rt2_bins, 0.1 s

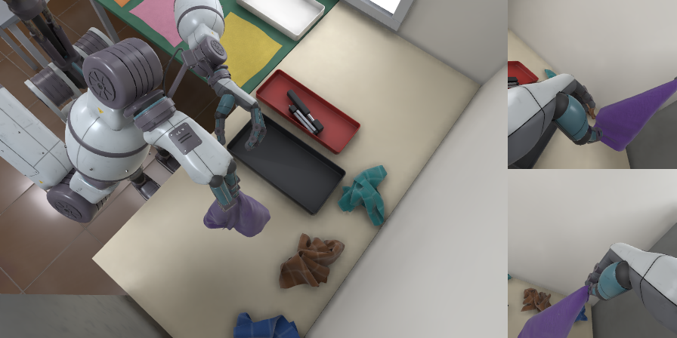R 639 -61 456, 37 -7 -93, 91 -16 37, 0, tips 19 51 153, 31 62 155, 6 62 155. L 507 103 213, 49 -84 -25, -86 -50 1, 50, tips 21 -23 153, 29 -94 155, 6 -94 154. Base. Camera 784 -165 1047, -21 27 -94, 78 63 0

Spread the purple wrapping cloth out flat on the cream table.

0 128 128 128 128 128 128 255 128 128 128 128 128 128 128 128 128 128 128 128 128 128 128 146 128 128 128 128 128 128 128 128 128 128 128 128
